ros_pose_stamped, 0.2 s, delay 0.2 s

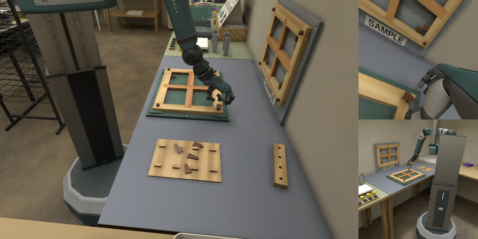R 411 502 866, -9 9 -99, 73 69 0, 24, tips 18 21 111, 16 75 115, 6 44 74. Base. Camera 1019 25 1366, -71 34 -62, 43 90 1
pose: {position: {x: 0.4108, y: 0.5024, z: 0.8664}, orientation: {x: -0.396, y: -0.916, z: -0.025, w: 0.060}}
gripper: {position: 0.0236}
thumb: {thumb_x: 0.0175, thumb_y: 0.0209, thumb_z: 0.1115}
index: {index_x: 0.0160, index_y: 0.0754, index_z: 0.1150}
middle: {middle_x: 0.0063, middle_y: 0.0436, middle_z: 0.0743}
base: {forward: 0.0000, left: 0.0000, turn_left: 0.000}

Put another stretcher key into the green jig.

pose: {position: {x: 0.4107, y: 0.5023, z: 0.8662}, orientation: {x: -0.396, y: -0.916, z: -0.025, w: 0.059}}
gripper: {position: 0.0697}
thumb: {thumb_x: 0.0152, thumb_y: -0.0108, thumb_z: 0.1237}
index: {index_x: 0.0150, index_y: 0.1054, index_z: 0.1240}
middle: {middle_x: 0.0063, middle_y: 0.0438, middle_z: 0.0739}
base: {forward: -0.0002, left: 0.0000, turn_left: 0.000}
